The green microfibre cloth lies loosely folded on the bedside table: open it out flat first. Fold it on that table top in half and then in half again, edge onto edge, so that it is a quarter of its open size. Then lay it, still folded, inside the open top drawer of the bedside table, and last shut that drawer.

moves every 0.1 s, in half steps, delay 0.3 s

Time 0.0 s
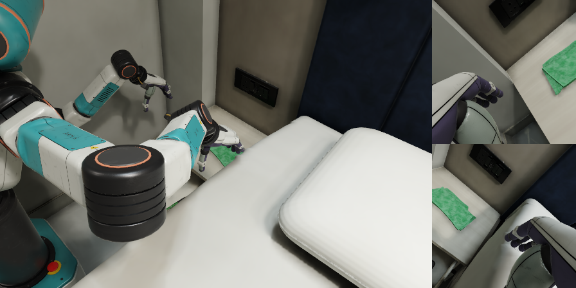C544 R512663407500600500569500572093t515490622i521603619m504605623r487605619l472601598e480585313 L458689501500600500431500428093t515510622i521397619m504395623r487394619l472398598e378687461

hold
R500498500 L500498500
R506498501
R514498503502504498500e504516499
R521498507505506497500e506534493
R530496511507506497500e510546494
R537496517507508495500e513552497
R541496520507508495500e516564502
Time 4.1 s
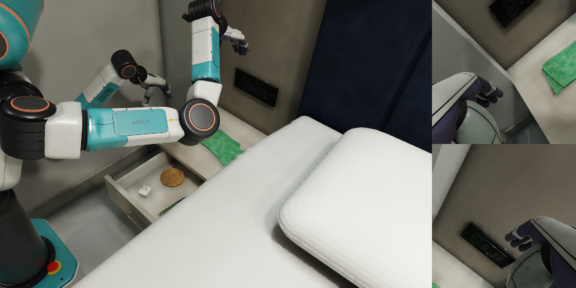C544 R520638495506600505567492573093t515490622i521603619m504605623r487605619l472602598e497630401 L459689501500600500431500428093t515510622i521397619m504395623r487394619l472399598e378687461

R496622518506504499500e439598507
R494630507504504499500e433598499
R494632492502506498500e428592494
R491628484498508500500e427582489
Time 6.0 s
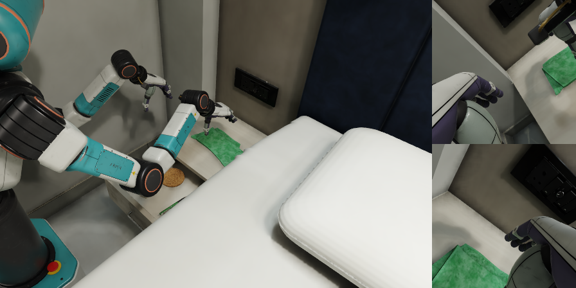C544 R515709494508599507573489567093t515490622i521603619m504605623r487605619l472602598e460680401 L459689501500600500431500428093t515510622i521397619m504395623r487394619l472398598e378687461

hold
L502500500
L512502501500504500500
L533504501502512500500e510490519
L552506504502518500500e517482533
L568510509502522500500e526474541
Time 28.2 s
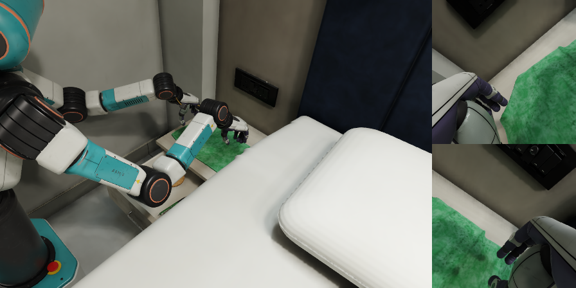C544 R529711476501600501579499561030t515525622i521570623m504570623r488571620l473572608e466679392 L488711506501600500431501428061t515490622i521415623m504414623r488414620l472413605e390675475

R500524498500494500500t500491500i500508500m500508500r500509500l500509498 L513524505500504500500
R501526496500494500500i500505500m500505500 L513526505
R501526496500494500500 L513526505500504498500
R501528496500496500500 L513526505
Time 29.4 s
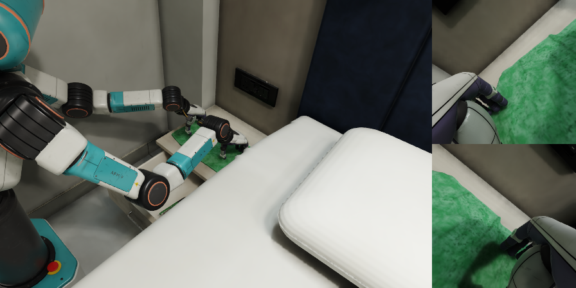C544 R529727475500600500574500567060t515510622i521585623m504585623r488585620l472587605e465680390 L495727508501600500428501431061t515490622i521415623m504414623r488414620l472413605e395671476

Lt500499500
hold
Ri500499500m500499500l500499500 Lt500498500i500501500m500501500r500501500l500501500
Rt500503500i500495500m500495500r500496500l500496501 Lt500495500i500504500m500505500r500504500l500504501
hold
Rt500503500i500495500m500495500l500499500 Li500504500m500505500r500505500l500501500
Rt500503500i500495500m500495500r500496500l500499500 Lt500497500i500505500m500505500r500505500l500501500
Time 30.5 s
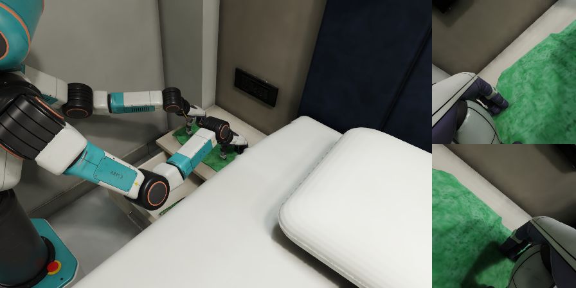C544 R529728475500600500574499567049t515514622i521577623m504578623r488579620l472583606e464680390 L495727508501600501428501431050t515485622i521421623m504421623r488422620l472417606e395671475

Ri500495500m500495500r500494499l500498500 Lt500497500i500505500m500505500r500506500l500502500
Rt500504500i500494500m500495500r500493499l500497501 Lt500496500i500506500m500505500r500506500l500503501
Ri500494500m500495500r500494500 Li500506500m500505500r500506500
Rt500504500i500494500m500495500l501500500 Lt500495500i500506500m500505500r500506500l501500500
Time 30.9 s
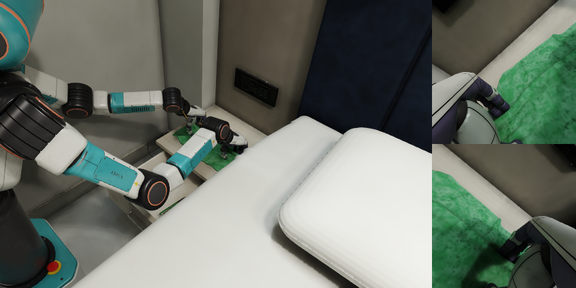C544 R529728475500600500574499567039t515517622i521571623m504572623r488572620l472584606e464680390 L495727508501600501428501431042t515483622i521426623m504426623r488428620l472416606e395671475

Rt500504500i500494499m500495500r500496500l500498501 Lt500495500i500506500m500505500r500506500l501502501
Rt500505500i500494499m500495500r500495500l500496501 Lt500495499i500507499m500504500r500506500l500504501
Rt500505500i500495499m500495500r500494500l500495501 Lt500495500i500507499m500504500r500506500
Rt500505500i500498500m500495500r500495500l500495501 Lt500495500i500506499m500504500r500506500l500505501
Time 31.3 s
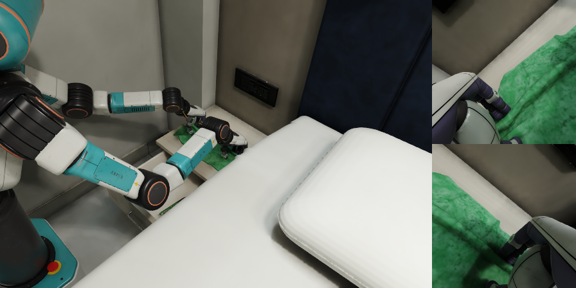C544 R529728475500600500574499567031t515520622i521565623m504567623r488567620l472582606e464680390 L495727508501600501428501431033t515480622i521432623m504431623r488435620l472418606e395671475

Rt499505500m500495500r500495500l500495501 Lt500496500m500504500r500506500l500505501
Rt499505500i500499500m500495500r500495500l500494500 Lt500495500m500504501r500506500l500505501
Rt500505500i500498499m500495500r500495500l500495500 Lt500495500m500504501r500506500l500505500
Rt500505500i500495499m500495500r500495500l500495500 Lt500495500i500502500m500504500r500506500
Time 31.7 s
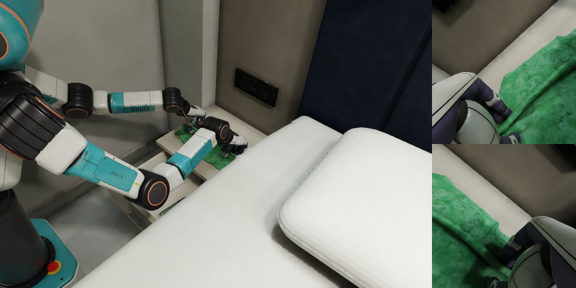C544 R529728475500600500574499567019t515526622i521560622m504560623r488560620l472576608e464680390 L495727508501600501428501431021t515474622i521440622m504436622r488443620l472424608e395671475

Rt500505500i500497499m500495500r500495500l500494500 Lt499495500i500502500m500506500r500506500l500503500
Rt500505500i500502501m500494500r500495500l500494500 Lt499495500i500503500m500506500l500505500
Rt500506500i500501500m500494500r500494500l501494500 Lt500494500i500504499l500506500
Rt500506500i500497500m500495500l501495500 Lt500494500i500504499m500506500l501505500
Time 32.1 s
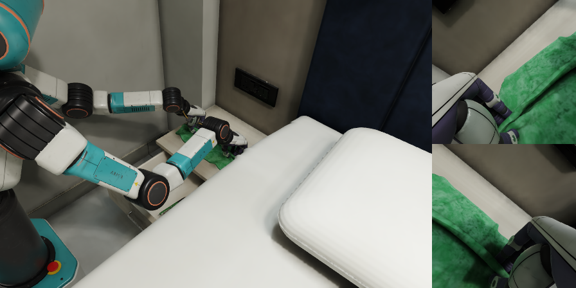C544 R529727475500600500574499567009t515531622i521556621m504554623r488553620l472569608e464680390 L495727508501600501428501431012t515468622i521442622m504441623r488450620l472429608e395671475

Rt500507499i500497499l500496500 Lt500493499i500504499m500506499l501505500
Rt500508499i500502501l500496500 Lt500492499i500504499m500505499l500505500
Rt500504499i500501500l500496500 Lt500496499i500504499m500501499l500505500
Rt499502499i500497499l500496500 L496504499i500504499m500500499l500505500
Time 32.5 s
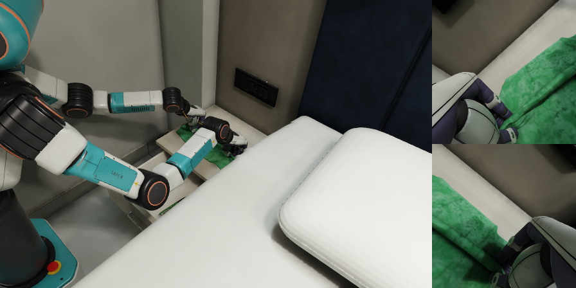C544 R529727475500600500574499567005t515533623i521556621m504551624r488548620l473563608e465680390 L495727508501600501428501431007t515466623i521444621m504445624r488452620l472435608e395671475

Ri500496499l500495499 Ll500505500
Ri500503501l500495499 Li500504499l500506499
Ri500504501 Li500504499l500505499
Ri499500500l500499500 Ll500505499
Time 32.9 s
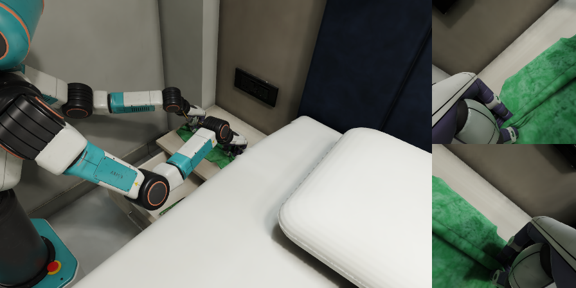C544 R529727475501600500574499567002t516536623i521555621m504550624r488548620l472558608e465680390 L495727508501600501428501431005t515466624i521446621m504446623r488452620l472441608e395671476

Ri500496499 Li500504499l500504499
Ri500497500 Lt500492498i500501500
Ri500497499l500497499 Lt500487496i500503499m500502499
Ri500496499l500496499 Lt501483494i499506498m500504499
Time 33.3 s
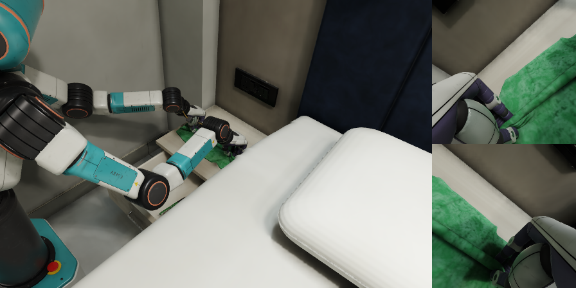C544 R529727475501600500574499567003t516536622i521557622m504550624r488548620l472554607e465680390 L495727508501600501428501431005t515466624i521447621m504445623r488452620l472448607e395671476

Lt501482493
Ri500498500 Lm501504498
Ri500496499 Li500507497
Rt499504499i500499500m500497499
Rt500508498i500497499m500496498
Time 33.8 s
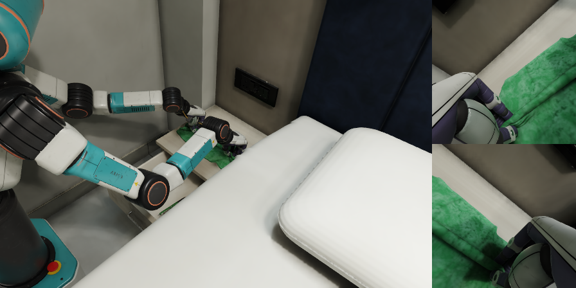C544 R529727475501600500574499567001t516535622i521553621m504550624r488548620l472550606e465680390 L495727508501600501428501431003t515464623i521446621m504446623r488452620l472450606e395671476

Rt500513495i499495498m501495497 Lt501484494
Rt501515495i499493498m501494497
hold
hold
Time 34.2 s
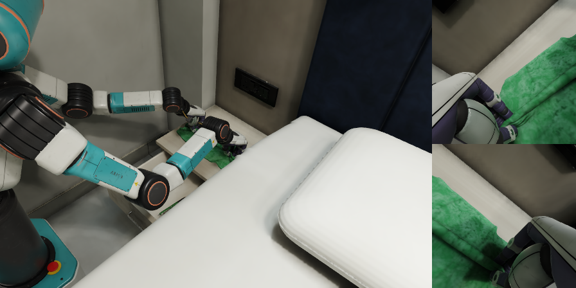C544 R529727475501600500574499567000t516536622i521553621m503549624r488548620l472550606e464680390 L495727508501600501428501431003t516464623i522446621m504445623r488452620l472450606e395671476

R500494498500498502500 L498494500500500502500
R500484498497498503500 L498484498497500505500
R500468500494500507500 L498470500492500506500
R500456500492500508500 L498456500490502508500
R500450498490500510500 L497450497491502510500
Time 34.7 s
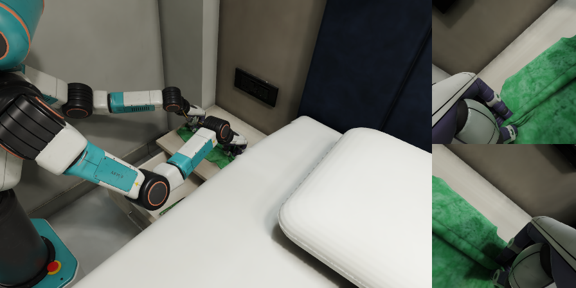C544 R529726475499600499574501568000t516537622i521553620m504549624r488548620l472550606e465680390 L494726508499600499428499431003t516464623i522446621m504445623r488452620l472450606e396671476

R497448497490500510500 L494450492491500512500e512476521
R492452492491502510500 L487452487491500510500e500480527
R487456487492502508500 L480456481492500508500e491492521
R482458481494502507500 L474460471494500507500
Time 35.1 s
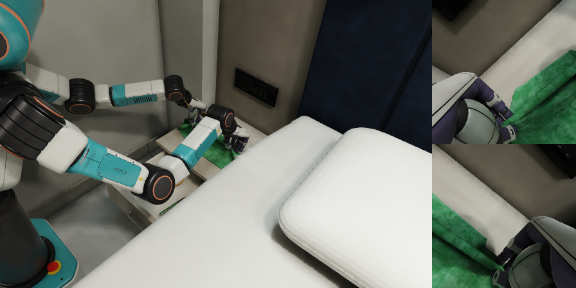C544 R529716474492599492573511567000t516537622i521553620m504549624r488548620l472550606e469676394 L493716507492599492428489432003t516464623i522446621m505445623r488452620l472450606e398667479

R477462476497504505500 L469462466495502505500
R477466474497504503500 L466464468495502503500
R479468477495502503500 L470468471497502503500
R483476484 L479476477497502503500
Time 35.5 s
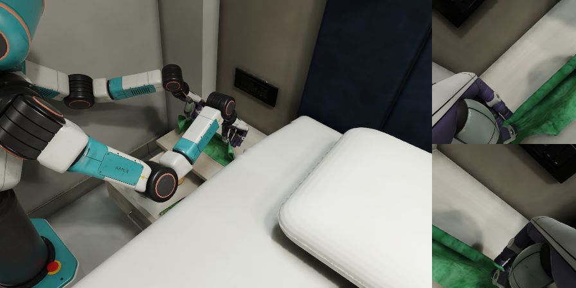C544 R525708471487598489574517565000t516537622i521553620m504549624r488548620l472550606e470675393 L489708502487599489428483433003t516464623i522446621m505445623r488452620l472450606e396666482

R490484490498500502500 L485484486497500503500
R495492495500500502500 L493492494
hold
hold
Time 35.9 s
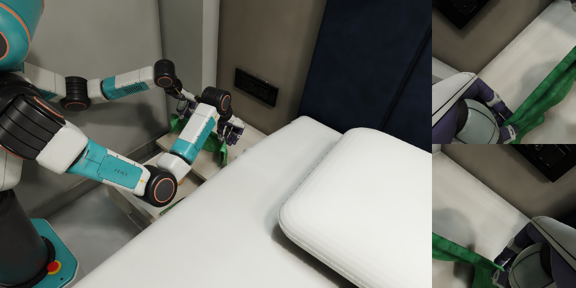C544 R521702466485598487575520564000t516536622i521553620m504549624r488548620l472550606e470676391 L483702496485598486428480434003t516464623i522446621m505445623r488452620l472450606e392669483

R500498500
hold
hold
hold
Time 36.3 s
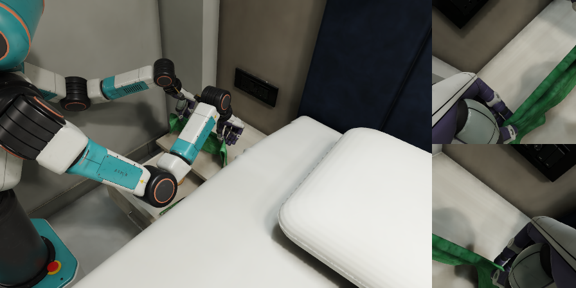C544 R521701466484598487574521564000t516536622i521552620m504549624r488548620l472550606e470677390 L482701495485598486428479434003t516464623i522446621m505445623r488452620l472450606e392669483

hold
hold
hold
hold
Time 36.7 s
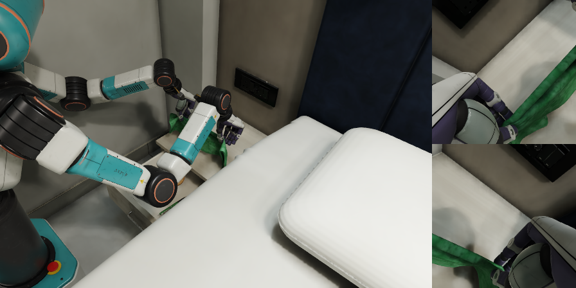C544 R521701466484598487574521564000t516536622i521552620m504549624r488548620l472550606e470676390 L482701495485598486428479434003t516464623i522446621m505445623r488452620l472450606e392669483

hold
hold
hold
hold
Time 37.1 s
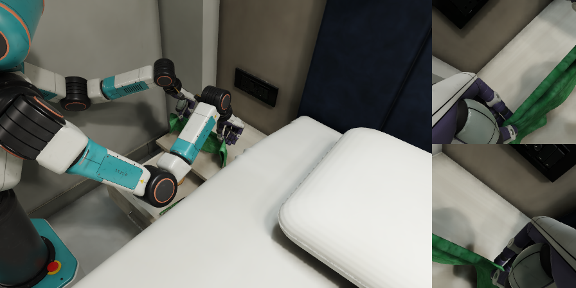C544 R521701466484598487574521564000t516536622i521552620m504549624r488548620l472550606e470676390 L483701495485598486428479434003t516464623i522446620m505445623r488452620l472450606e392669483

hold
hold
hold
hold
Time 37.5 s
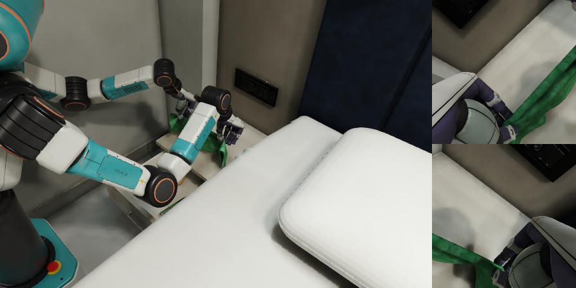C544 R521701466484598487574521564000t516536622i521553620m504549624r488548620l472550606e470676390 L483701495485598486428479434003t516464623i522446620m505445623r488452620l472450606e392669483

hold
hold
hold
hold
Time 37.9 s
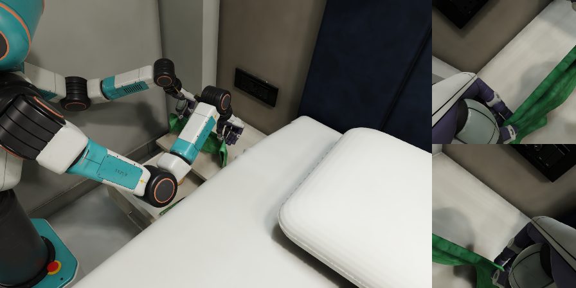C544 R521701466484598487574521564000t516536622i521552620m504549624r488548620l472550606e470676390 L483701495485598486428479434003t516464623i522446620m505445623r488452620l472450606e392669482

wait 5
R502504502 L502504502
R505512505 L505512505
R512522511500498498500 L510522510502498498500
R518530519502496498500 L516530518
R523538524503496497500 L523538524503496497500
R526540529503494497500 L526538529503496495500
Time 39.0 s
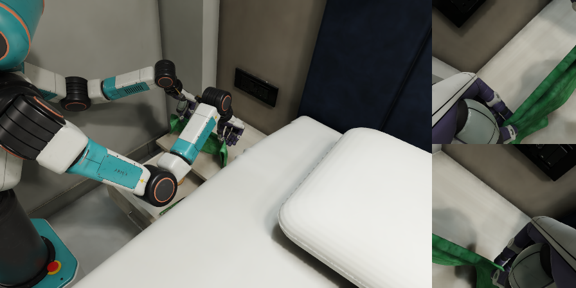C544 R522704467485598487574520564000t516536622i521553620m504549624r488548620l472550606e470676391 L484704497485598486428480433003t516464623i522446621m505445623r488452620l472450606e392669482

R526538529505494495500 L526538529503496495500
R525536526505494495500 L524538528505494495500
R523536524505494495500 L523536524505496495500
R521530523506494493500 L522532521505498495500
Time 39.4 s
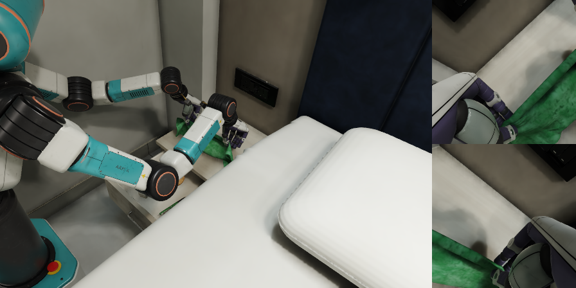C544 R528713474488599488572517568000t516537622i521553620m504549624r488548620l472550606e471674395 L490713503488599488430483431003t516464623i522446621m505445623r488452620l472450606e396668480

R520528519506496493500 L520528521505498495500e516482504
R518524519505498495500 L516524518505498495500e512480509
R511518513505498497500 L511516515505498495500e508484508
R506510508503498497500 L508510508e505490505
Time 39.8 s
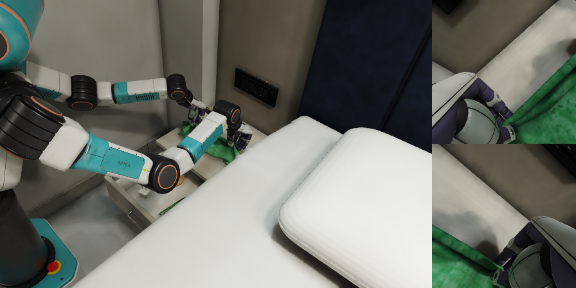C544 R533721479492599491569512571000t516537622i521553620m504549624r488548620l472550606e471672399 L495721508491599491431488429003t516464623i522446621m505445623r488452620l472450606e400665479

R503504503 Le503496503
L500502500
hold
hold
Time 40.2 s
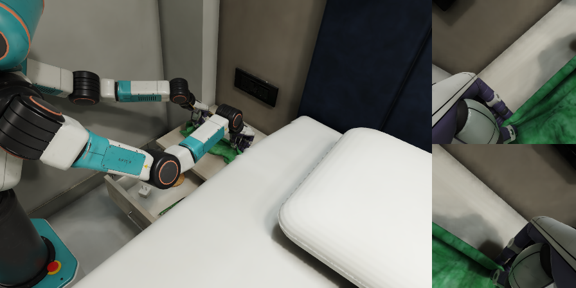C544 R535724481494600493569509572000t516537622i521553620m504549624r488548620l472550606e472671401 L497723510493600493431491428003t516464623i522446621m505445623r488452620l472450606e402662481

hold
R502498500m500495498r500501500 L500496500i499507498l501501500
Rt500504498i500503501m500505500r499509502l498507502 L502496502t500494497i499499500m499496500r499490502l498493502e500492508
R502496502t499486501i500519503m500523501r498525502l497521502 Lt499512500i499482503m499486501r498472503l497477502e502488511
R503494505t499474500i500531502m500535500r499533500l500534499 L501496504t499525500i499471502m500475501r499464501l499467500
R503494505t499472500i500526501m501526499r500526499 L503494503t499529500i499474501m500480500r500476498l502472498
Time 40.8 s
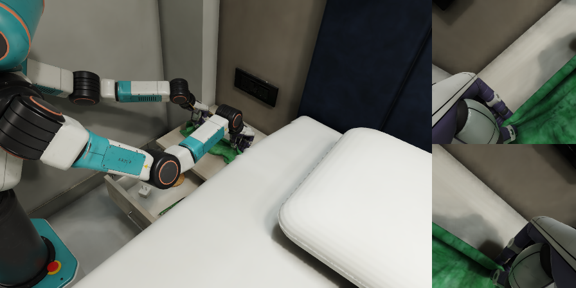C544 R535724481494600493569509572000t516537622i521553620m504549624r488548620l472550606e472671401 L497724510494600493431491428003t516464623i522446621m505445623r488452620l472450606e402662481

R502494502i500515500m501511498r502513498 L503494503500500498500t500519499i500484499m500487499r502489498
R500490500500502498500t500494499i500506499m500506498r501507498l502506498 L502488502502500498500t500507499m500491499r501494498l502493498
R498480500503504497500r501504499 L496482499502500498500i500498500r501496499
R493470494505506497500 L489470495503500497500
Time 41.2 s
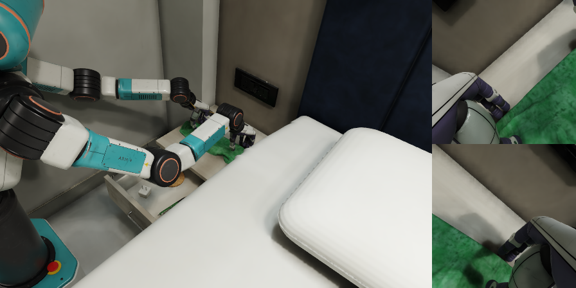C544 R536723482494600493569509572048t515516623i521579624m504579625r486578621l471580607e472670402 L497723511493600493431491428046t515483623i521421623m504424624r486420622l471420607e403660482

R486458489505508495500 L481460494505500495500
R483452486506510493500 L479452493508500494500e461512528
R483454486506510493500 L477452493508500494500
R488464489505506495500 L481464494505500495500
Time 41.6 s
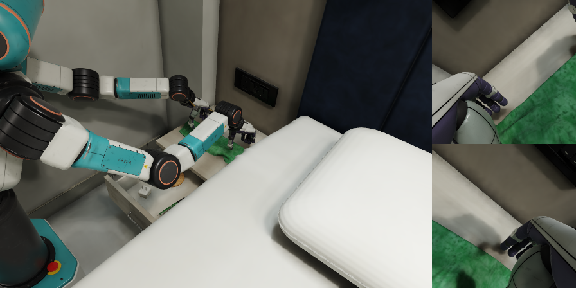C544 R535718481496600496572506570059t515510622i521585623m504585623r488585619l472586605e471673399 L496718511496600496431494428060t515490622i521415623m504415623r488414620l472414605e397662485

R494476492503504497500 L489476493
R497488495
hold
L500498500
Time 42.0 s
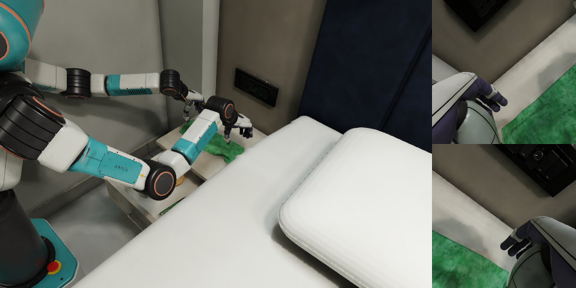C544 R532710479500600500575500566059t515510622i521585623m504585623r488585619l473586605e469676395 L492710510500600500431500428060t515490622i521415623m504415623r488414620l473413605e392664489

hold
hold
Le502512484
Le504526466
Le505530458
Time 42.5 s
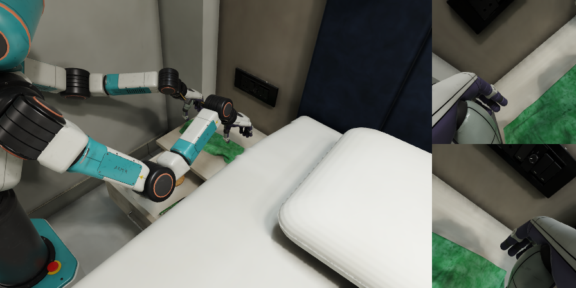C544 R531708478501600500576499565059t515510622i521585623m504585623r488585619l473586605e469676394 L492708509500600500431500428060t515490622i521415623m504415623r488414620l473413605e391664489

L500500500e508528457
Le510524455
Le509520459
hold
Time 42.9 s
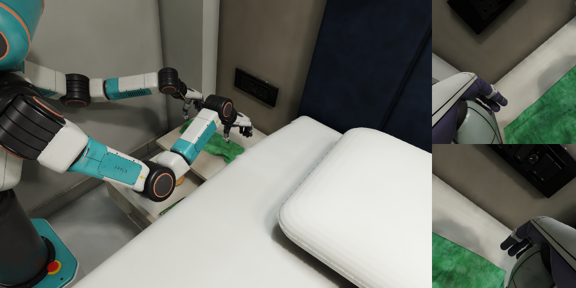C544 R532708478501600500576499565059t515510622i521585623m504585623r488585619l473586605e469676395 L492708509500600500431500428060t515490622i521415623m504415623r488414620l473413605e393670481

hold
hold
L500494500
R498500502502504500500 L502482502502500498500
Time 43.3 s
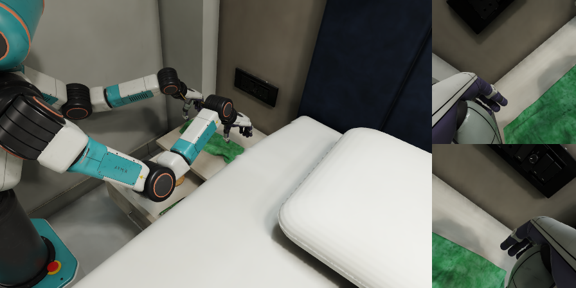C544 R532708478501600500576499565059t515510622i521585623m504585623r488585619l473586605e469676395 L492708509500600500431500428060t515490622i521415623m504415623r488414620l473413605e394672476

R495500505502510500500 L503464507503500497500
R492500508502516500500e494500509 L505438513503500495500
R490500510502522500500e498498508 L509414516505500495500
R487502511502526500500e500496508 L512398519507500495500e518464531
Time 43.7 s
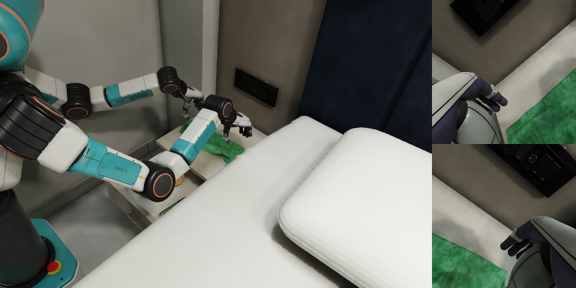C544 R531708479501600501578499563059t515510622i521585623m504585623r488585619l473586605e468676395 L492706510501600501431502428060t515490622i521415623m504415623r488414620l473413605e394672476

R485504513502528502500e502494511 L512392521508500494500e515456540
R485502513502528502500e503492513 L511390523506500493500e516454537
R485502513502528500500e503492513 L512394521506500493500e523456526
R483504512502530500500e503492515 L510398519508500494500e522458521
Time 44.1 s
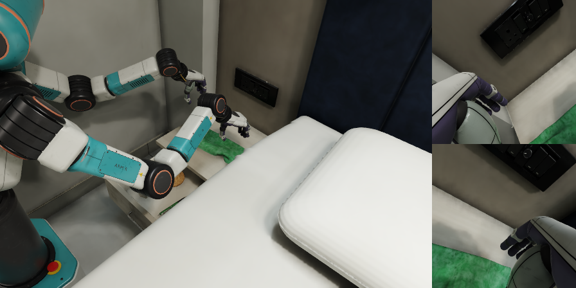C544 R528709482500600503589499546059t515510622i521585623m504585623r488585619l473586605e468676397 L495683515506600507431509428060t515490622i521415623m504415623r488414620l473413605e397664483

R483504512502532500500e502490519 L508404518508500494500
R483506512502534500500e499490524 L508410518506500493500e514452528
R481508512502534500500e489494530 L509414516506500493500e511446533
R481508512502534500500e482496535 L508416518508500494500e513448525
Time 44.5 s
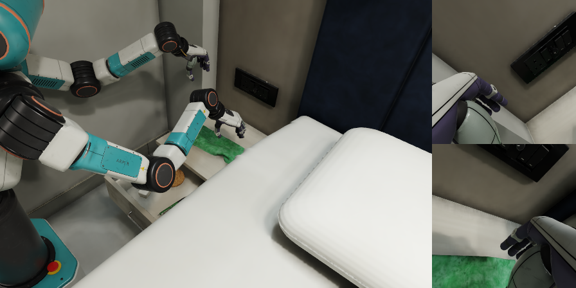C544 R525710484500600504597499524059t515510622i521585623m504585623r488585619l473586605e468674401 L497661519511599512432516429060t515490622i521415623m504415623r488414620l473413605e402655488

R481508512502534500500 L507418516508500494500
R481510512502534500500 L505428513505500495500
R483512512502534498500 L506440512503500497500
R483514512500534498500 L505460507503500497500
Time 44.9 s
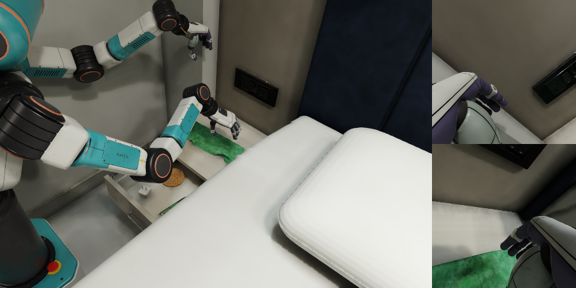C544 R521713487501600506600499498059t515510622i521585623m504585623r488585619l473586605e465673408 L499642523516597517433523430060t515490622i521415623m504415623r488414620l473413605e404644494

R483518511500534500500 L502480502
R485520511502534500500e491476541 L500494502
R486520509502534498500e497468538
R486520509502534498500e497464540
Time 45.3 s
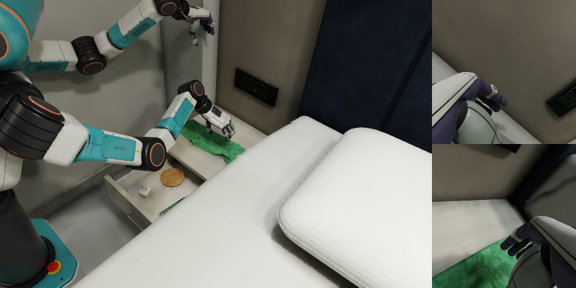C544 R518715490503600506597499475059t515510622i521585623m504585623r488585619l473586605e461671415 L500634525518597518433526430060t515490622i521415623m504415623r488414620l473413605e406639494

R486520509502532500500e497462542 L498498500
R490522508500524500500e495464538
R493520505500516500500e493470531
R496520501e496478520
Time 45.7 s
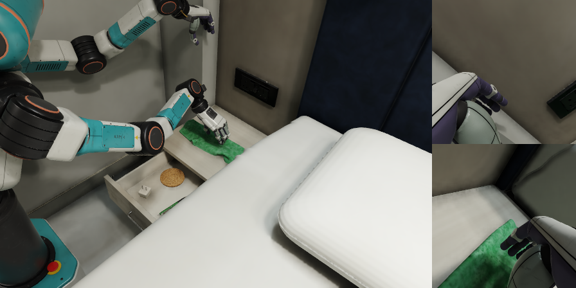C544 R514720492505600507587499451059t515510622i521585623m504585623r488585619l473586605e459664424 L500633525518597519433526430060t515490622i521415623m504415623r488414620l473413605e406639494

R498520500500502500500e497486512
R500514500e498490508
R500508500e501492504
R500502500e502494502
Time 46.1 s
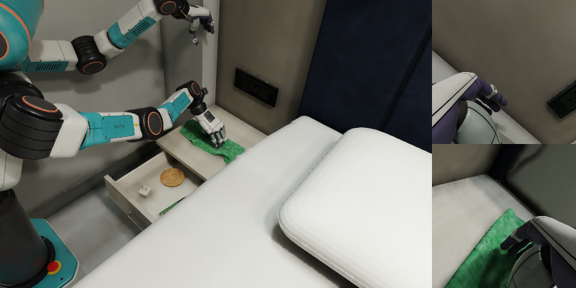C544 R513726493506600506581499442059t515510622i521585623m504585623r488585619l473586605e458657431 L500633525518597519433526430060t515490622i521415623m504415623r488414620l473413605e406639495

hold
hold
Rt500503500i500495500m500497500r500497500l500497501
Rt500505500i500493500m500495500r500495500l500496501
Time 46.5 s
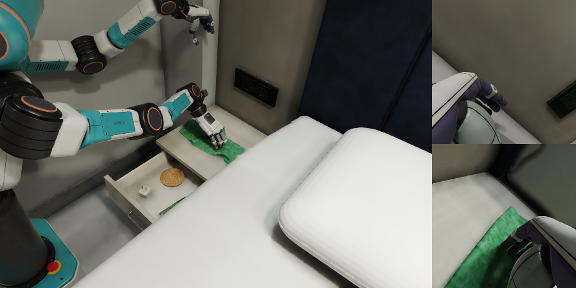C544 R513727493506600506581499442059t515510622i521585623m504585623r488585619l473586605e458656432 L500633525518597519433526430060t515490622i521415623m504415623r488414620l473413605e406639495

Rl500496501
Ri500494500m500495500r500495500l500496501
Ri500495500m500495500r500495500
Rt500502500i500495500r500495500l500497501
Rt500503500i500496500m500495500r500495500l500496501
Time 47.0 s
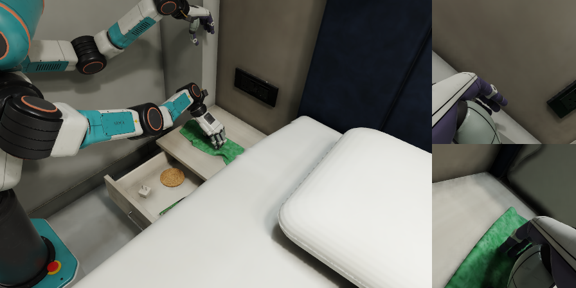C544 R513727493506600506581499442051t515514622i521579623m504581623r488581620l472582606e458656432 L500633525518597518433526430060t515490622i521415623m504415623r488414620l473413605e406639495

Rt499504500i500496500m500496500r500495500l500495501
Rt499504500i500496500m500496500r500495500l500495501
Rt500504500i500496500m500496500r500495500l500494500
Rt500505500i500496500m500496500r500495500l500495500
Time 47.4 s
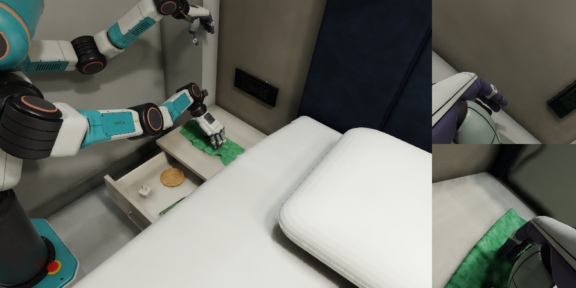C544 R513727493506600506581499442045t516515622i521573623m504576623r488576620l472579607e458656432 L500633525518597519433526430060t515490622i521415623m504415623r488414620l473413605e406639495

Rt500505500i500496500m500496500r500494500l500496500
Rt500506500i500496500m500496500r500494500l500494500
Rt500506500i500496500m500496500r500494500l500494500
Rt500506500i500496500m500496501r500494500l500494500
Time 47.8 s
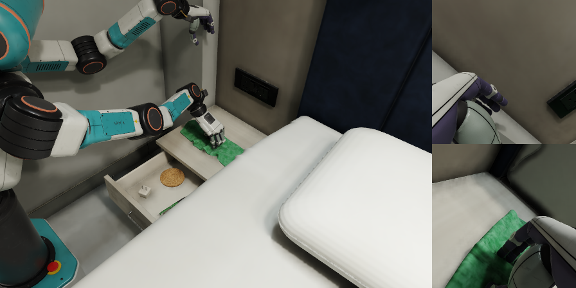C544 R513727493506600506581499442035t515520622i521568623m504571623r488570620l472571608e458656432 L500633525518597519433526430060t515490622i521415623m504415623r488414620l473413605e406639495

Rt500506500i500496500m500496501r500494500l500495500
Rt500506499i500495499m500496500r500494500l500496500
Rt500506500m500494500r500494500l500496500
Rt500506500m500494500r500494500l500496500
